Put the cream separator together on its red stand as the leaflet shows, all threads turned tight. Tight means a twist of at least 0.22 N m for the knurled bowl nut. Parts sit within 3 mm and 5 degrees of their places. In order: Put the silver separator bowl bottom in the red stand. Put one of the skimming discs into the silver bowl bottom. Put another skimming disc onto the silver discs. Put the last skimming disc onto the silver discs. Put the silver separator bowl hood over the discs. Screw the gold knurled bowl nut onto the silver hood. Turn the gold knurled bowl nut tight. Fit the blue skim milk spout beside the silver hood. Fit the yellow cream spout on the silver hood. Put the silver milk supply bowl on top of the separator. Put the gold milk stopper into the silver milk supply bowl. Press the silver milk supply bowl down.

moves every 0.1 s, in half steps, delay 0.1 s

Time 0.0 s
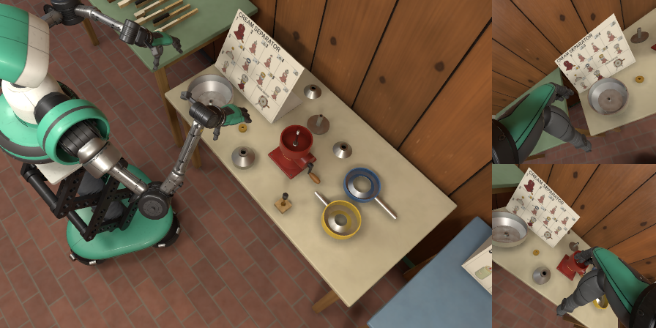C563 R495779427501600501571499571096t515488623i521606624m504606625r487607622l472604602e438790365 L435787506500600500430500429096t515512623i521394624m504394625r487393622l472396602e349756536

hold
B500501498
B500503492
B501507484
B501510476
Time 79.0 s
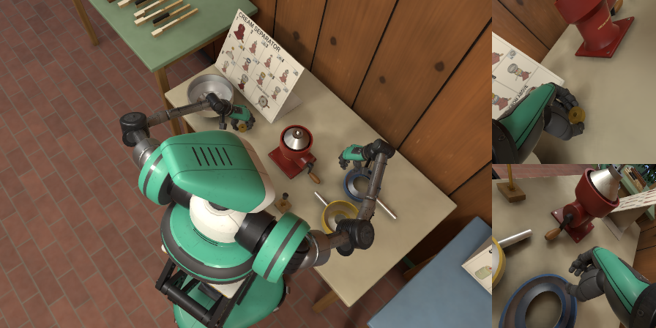C563 R614854426515598490420518558021t515529624i521565626m504565625r487566622l472568609e595807343 L505869481502600500401502484034t515478624i521429625m504428625r487431622l472429610e410802438

Lt501483496
Lt501484496i500511498m500506499r500502500l500501500
L500496500
L500486500t501484496i500512497m500507498l500502500
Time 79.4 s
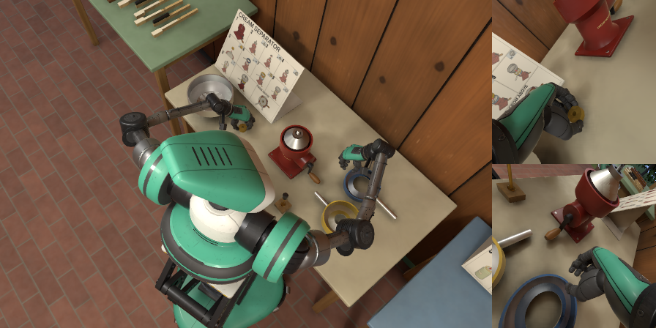C563 R614854426515598490420518558021t515529624i521565626m504565625r487566622l472568609e595807343 L504869481502600501401502484030t515474623i521429625m504428625r487433621l472431610e410802438

L503472500
L510452492500496500500
L520434485500494500500
L534424475500492500500
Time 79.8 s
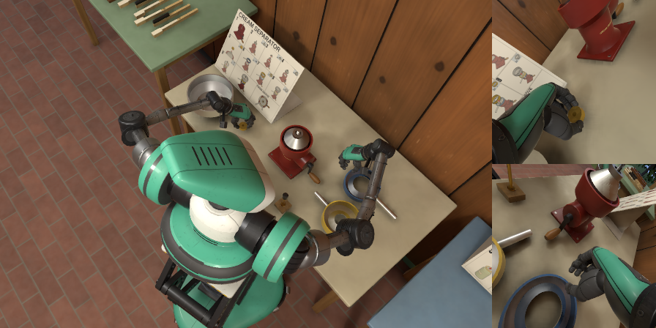C563 R613854426515598489420518558021t515529624i521565626m504565625r487566622l472568609e595807343 L505863481502600501402502483030t515475624i521430625m504429625r488434621l472433610e409800439

L549420466500492500500
L558422460500490500500
L562424458500490500500
L565428456500490500500
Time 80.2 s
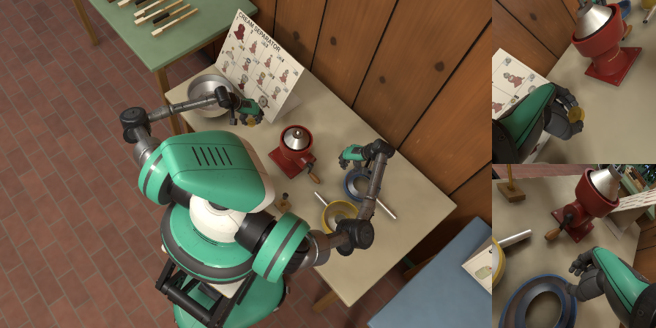C563 R614854426515598490420518558021t515529624i521565626m504565625r487566622l472568609e595807343 L514849475502600501403502478030t515475624i521430625m504429625r488434621l472433610e412798441

L567430454500490500500
L567430454500490500500
L567430454500490500500
L565432453500490500500e575494521
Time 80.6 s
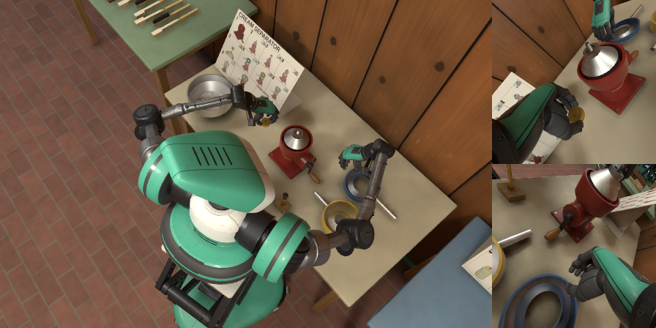C563 R614854426515598489420518558021t515529624i521565626m504565625r487566622l472568609e595807343 L530832465502600502405502469030t515475624i521430625m504429625r488434621l472433610e424800446

L565432453500492500500
L560436457500492500500
L554444462500492500500
L540458472503494500500
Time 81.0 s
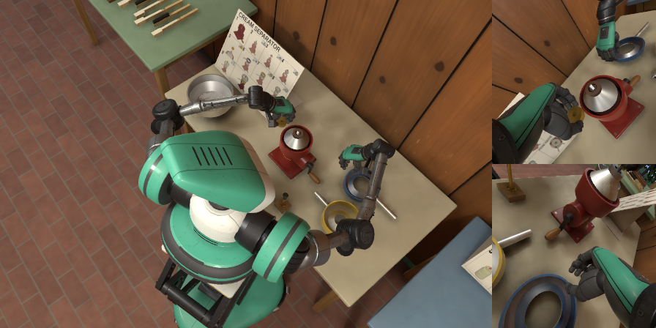C563 R614854426515598489420518558021t515529624i521565626m504565625r487566622l472568609e595807343 L544818456501600501407502462030t515475624i521430625m504429625r488434621l472433610e441799450

L524472483
L511486491500498500500
hold
hold
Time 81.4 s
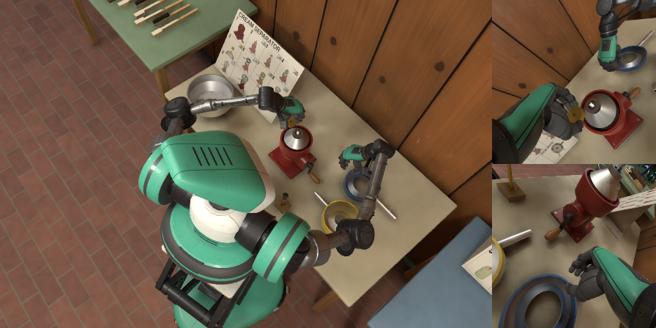C563 R614854426515598490420518558021t515529624i521565626m504565625r487566622l472568609e595807343 L550812452501600503409502459030t515475624i521430625m504429625r488434621l472433610e450797451

hold
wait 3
L514500488
L527502475
L533506470
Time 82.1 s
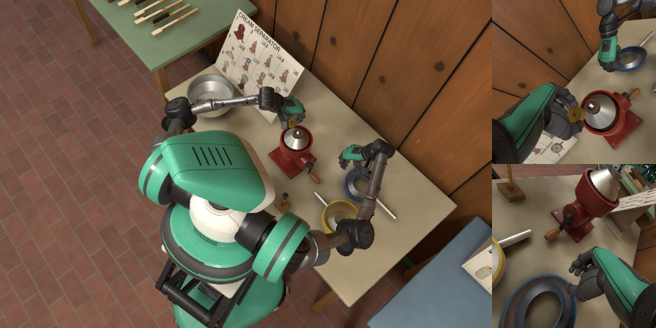C563 R613854426515598490420518558021t515529624i521565626m504565625r487566622l472568609e595807343 L551812451501600502409502459030t515475624i521430625m504429625r488434621l472433610e451797451

L528508474
L516506484
L505502493
hold
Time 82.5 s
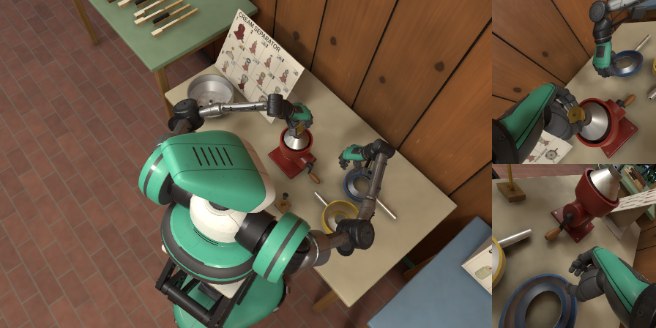C563 R614854426515598490420518558021t515529624i521565626m504565625r487566622l472568609e595807343 L557813446501600502409502459030t515475624i521430625m504429625r488434621l472433610e457798450

hold
hold
L500502500
L500506500
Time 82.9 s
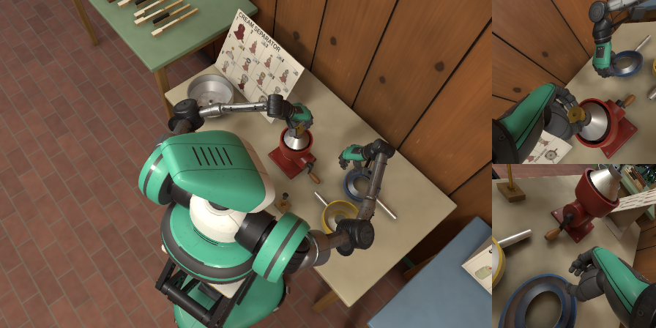C563 R614854426515598490420518558021t515529624i521565626m504565625r487566622l472568609e595807343 L557814446501600502409502459030t515475624i521430625m504429625r488434621l472433610e457798450

L500508500
L500508500
L500508500
L500508500
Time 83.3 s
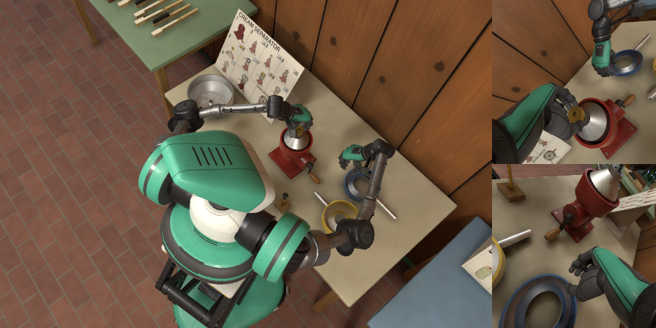C563 R614854426515598490420518558021t515529624i521565626m504565625r487566622l472568609e595807343 L557815446501600502409502459030t515475624i521430625m504429625r488434621l472433610e457798449

L500508500
L498508499
L498508499
L500508500
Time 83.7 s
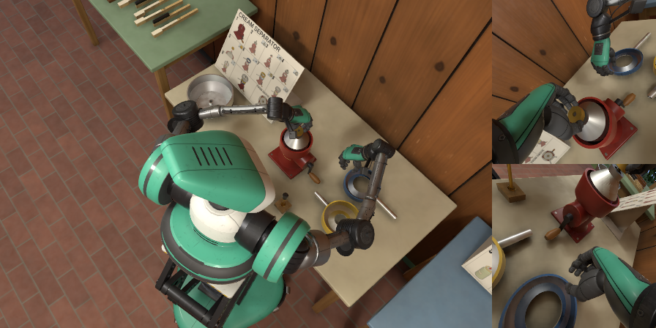C563 R614854426515598490420518558021t515529624i521565626m504565625r487566622l472568609e595807343 L557817446501600502409502459030t515475624i521430625m504429625r488434621l472433610e456799449

L500498500
Li499510498m501507498
hold
hold
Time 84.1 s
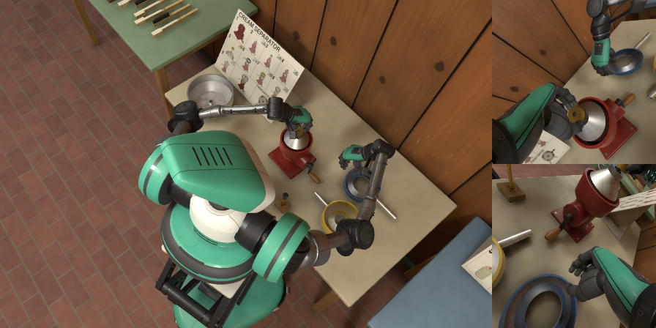C563 R614854426515598490420518558021t515529624i521565626m504565625r487566622l472568609e595807343 L558817446501600502409502459030t515475624i521430625m504429625r488434621l472433610e457799449

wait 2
Lt502480495i499512498
L499500502497506500500t503474492i499515496m500509497
L499500502496514502500
L499500502498546503500t502474492i500516496m500510497r500502500l500501500
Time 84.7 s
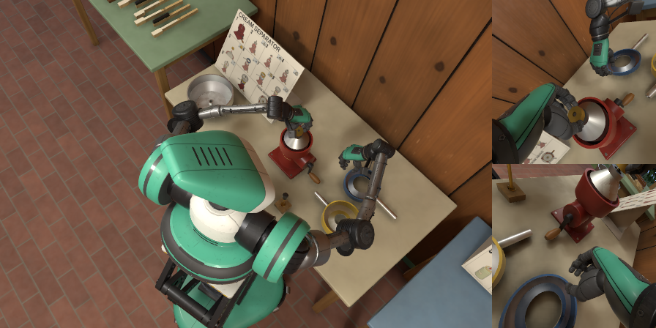C563 R614854426515598490420518558021t515529624i521565626m504565625r487566622l472568609e595807343 L557817446501600501408501462029t516474624i520430625m504429625r488434621l472433610e456799449

L499500502499584502500t501476492m501510497
L499500502499602502500t500477493i500515496
L500500500500604500500t500479494i499513497m501508498
L501500498500606500500t500480494i499512497
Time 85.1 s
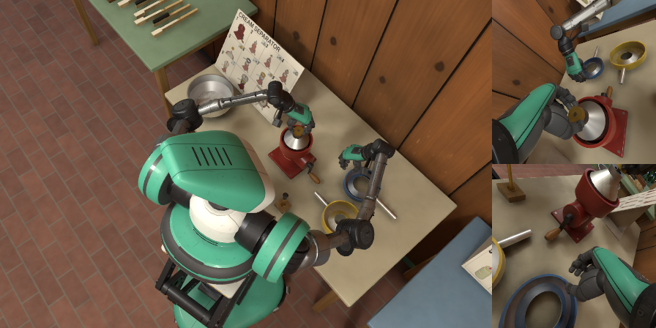C563 R613854426515598490420518558021t515529624i521565626m504565625r487566622l472568609e595807343 L557817446499600500402499521029t516475624i521431625m504430625r488436621l472434610e456798450

L501502498500606500500t500481495m500507498
L501500498500606500500t499482495i500510497
L502500497500606500500t499483495i500510498
L502500497500606500500i500509498m501506498
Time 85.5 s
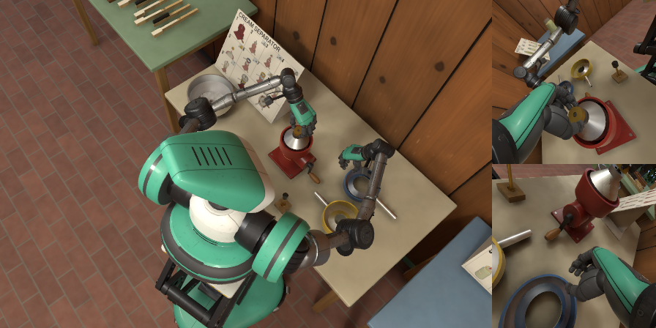C563 R613854426515598490420518558021t515529624i521565626m504565625r487566622l472568609e595807343 L557817446500600500445500584030t516476624i521431625m504430625r488436621l472434610e469794448

L502500497500602500500t499486497i500507499m500504499
L501500496500564500500t500494499i500502499m500501499
L500500497500516500500t500499500i500499500m500499500
L500500500500464500500t499500500i500498500m500498500r500498500l500498500
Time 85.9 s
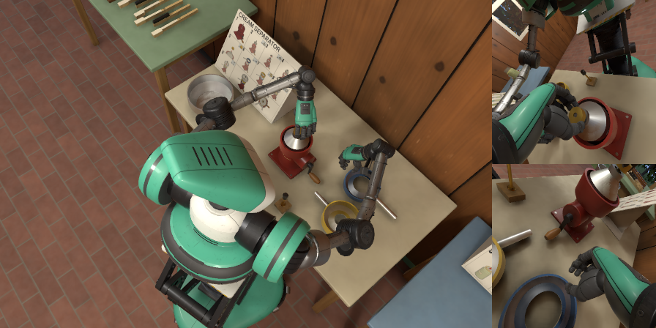C563 R614854426515598490420518558021t515529624i521565626m504565625r487566622l472568609e595807343 L557817447501600499499501600031t517478625i521432625m504431624r488436621l472434610e485785442

L500500500500422500500t499501500i500498500m500497500r500497500l500497500
L497500500499402502500t500501500i500497500m500497500r500497500l500497500
L497498500500398500500t500503500i499496500m500497501r500496500l500496500
L498498499500398500500m500499500
